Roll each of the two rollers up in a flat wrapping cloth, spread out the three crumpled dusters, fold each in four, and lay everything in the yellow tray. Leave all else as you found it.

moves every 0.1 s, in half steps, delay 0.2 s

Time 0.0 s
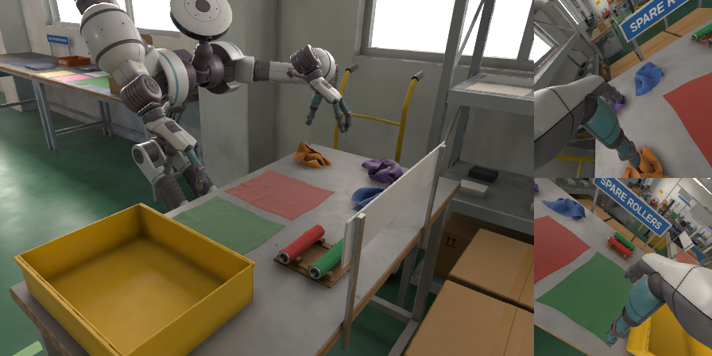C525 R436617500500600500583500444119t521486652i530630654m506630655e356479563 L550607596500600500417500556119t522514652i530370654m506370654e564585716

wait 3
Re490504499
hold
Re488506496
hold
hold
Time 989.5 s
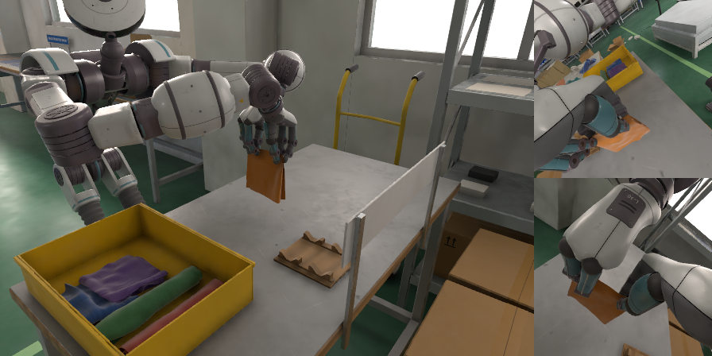C525 R504605511500600500562500579000t520545654i525566655m507566654e386571454 L485605526501600500562500579000t520454654i530434655m505436655e504571654

hold
hold
hold
hold
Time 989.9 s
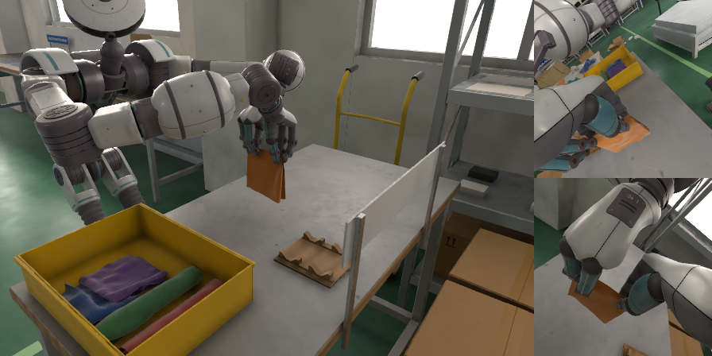C525 R504605511500600500562500579000t520545654i525566655m507566654e386571454 L485604526501600500562500579000t520454654i530434655m505436655e504571654

hold
hold
hold
hold
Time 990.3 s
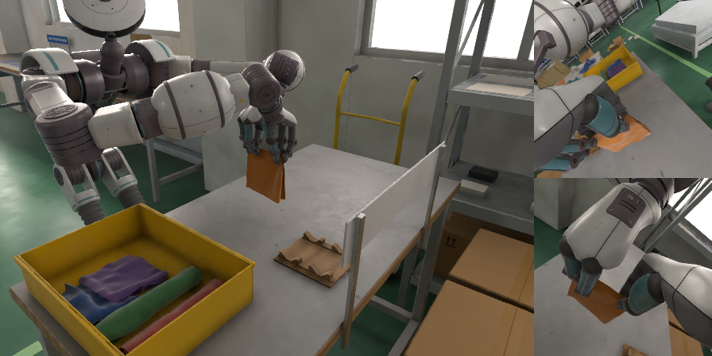C525 R504605511500600500562500579000t520545654i525566655m507566654e386571454 L485604526501600500562500579000t520454654i530434655m505436655e504571654

hold
hold
hold
hold
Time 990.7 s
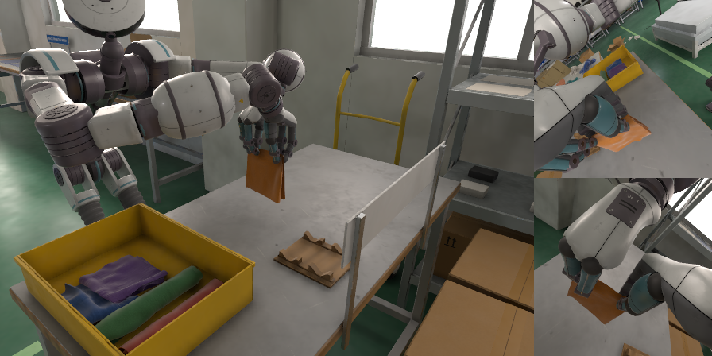C525 R504605511500600500562500579000t520545654i525566655m507566654e386571454 L485604526501600500562500579000t520454654i530434655m505436655e504571654

hold
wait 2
R493488489 L491492495
R485480480 L482482487
R474468470 L471470476
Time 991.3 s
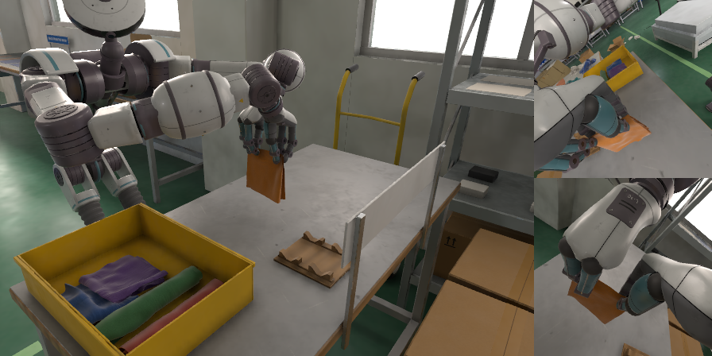C525 R504605511500600500562500579000t520545654i525566655m507566654e386571454 L485604526501600500562500579000t520454654i530434655m505436655e504571654

R467462463 L464464469
R463454459 L458458466e503474460
R460454456 L455456463e502470456
R458454456 L453456461e503472452
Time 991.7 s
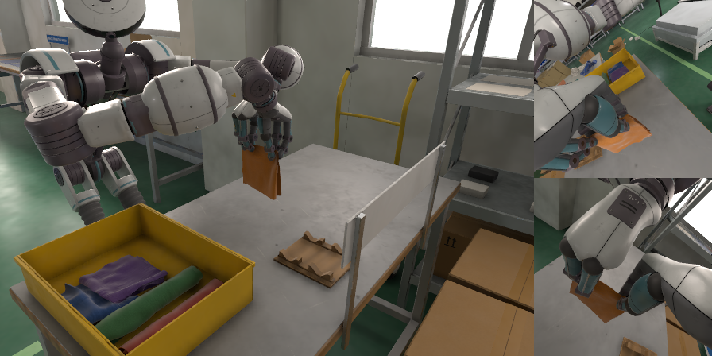C525 R500601508500600500562500579000t520545654i525566655m507566654e381569451 L481600522501600500562500579000t520454654i530434655m505436655e505569648

R454458453e457480478 L451460459e501478448
R452468451e453484477 L447470456e499482445
R451466449e448484479 L446470452e498478443
R447484446e446498479 L444486452e496486443
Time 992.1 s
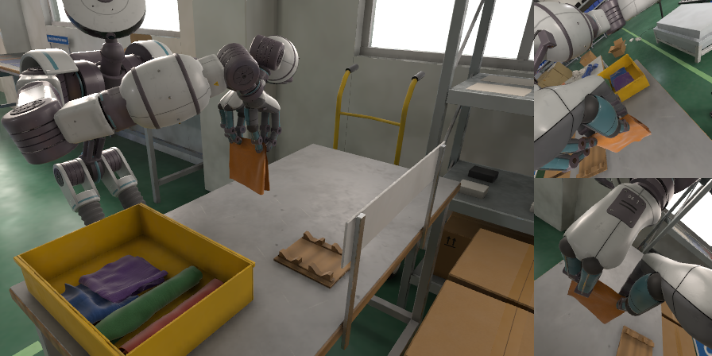C525 R490592498500600500562500579000t520545654i525566655m507566654e373566446 L471591513501600500562500579000t520454654i530434655m505436655e505564638

R447484444e444498480 L444488450e494486441
R445488446e444500480 L442490452e492486440
R445490446e446500482 L442490452e492486440
R447490446e446500484 L442490452e490486440
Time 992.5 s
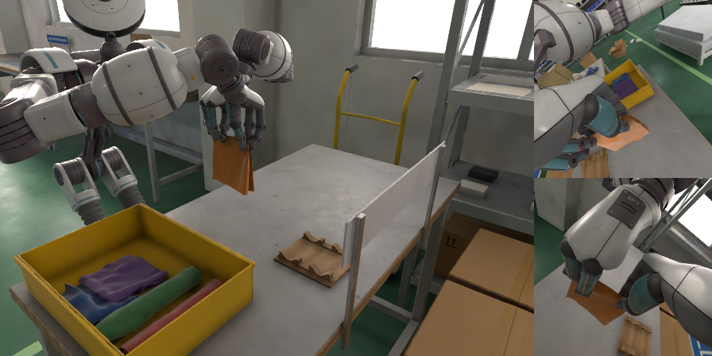C525 R481587489500600500562500579000t520545654i525566655m507566654e362564441 L462587504501600500562500579000t520454654i530434655m505436655e505560626

R447486446e447498487 L442490450e488484440
R445490446e447500487 L442492450e486486440
R447494444e447502489 L442496450e484488439
R447496444502500502500e449504491 L442498450e482490439
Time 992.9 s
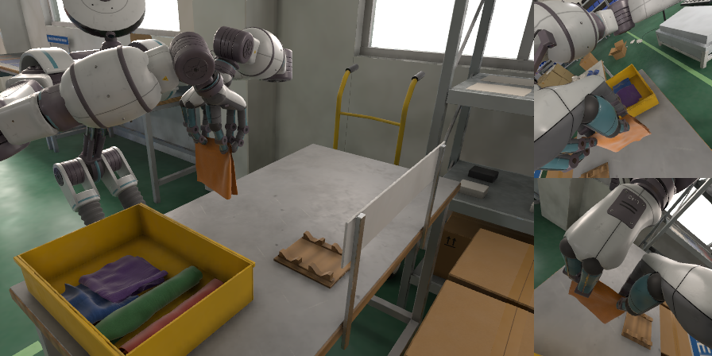C525 R469584477500600500562500579000t520545654i525566655m507566654e350564438 L449584492501600500562500579000t520454654i530434655m505436655e503557613

R447498444e451502491 L443500448498500500500e480488441
R447502444502500502500e450504493 L444504450
R447500444e452504493 L444504450498500498500
R449498445500500502500e454500496 L445500448
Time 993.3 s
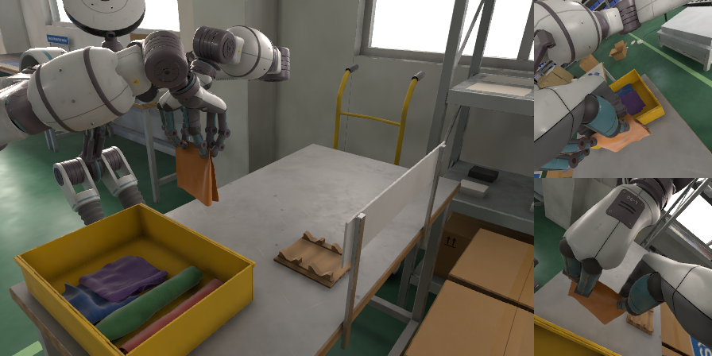C525 R458584466500600501562500579000t520545654i525566655m507566654e339565435 L439583481501600500562500578000t520454654i530434655m505436655e499554601

R447506444e456504496 L442506450
R447498442502500502500e456500498 L443500448498498500500
R445510444e456506498 L444512450498498500500
R447516448e454506498 L444516452
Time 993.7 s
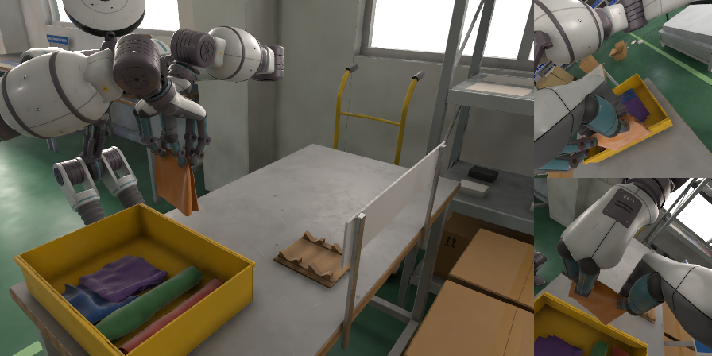C525 R448584457498600501562500579000t520545654i525566655m507566654e330566434 L429584471502600499562499578000t520454654i530434655m505436655e494552588

R450526453 L445530458498500498500
R457540462502500500500 L452544465500500498500
R466552471502500498500 L463554473500500498500
R480566483505500497500 L478568487505500497500e487522478
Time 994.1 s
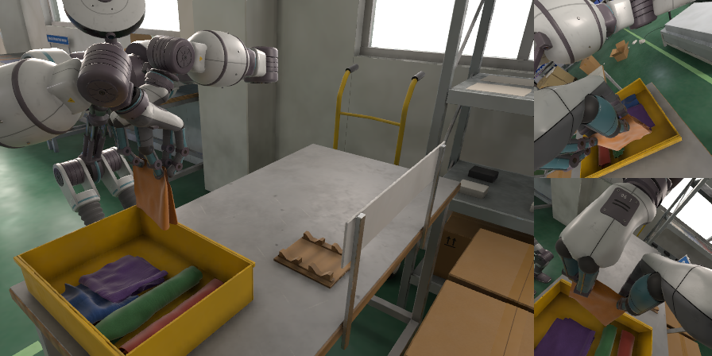C525 R437587446498600502562500579000t520545654i525566655m507566654e320568434 L418587461502600499561500579000t520454654i530434655m505436655e488552576

R493570493507500495500 L490570497507500495500e492518487
R500564500507500495500 L497566504507500495500e497516492
R502560500505500497500e490532501 L499562506505500497500e499522494
R504540501505500497500e492516503 L499540504505500497500
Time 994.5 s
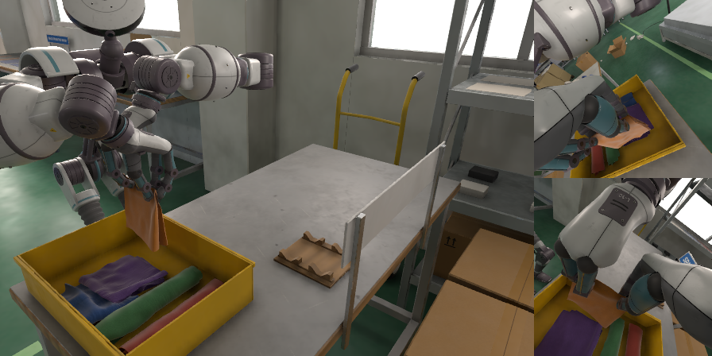C525 R432600441500600506562495579000t520545654i525566655m507566654e312573434 L413600456506600501562495579000t520454654i530434655m505436655e485555571

R504518499 L500520502
R500516502 L497516504
L497508504
hold
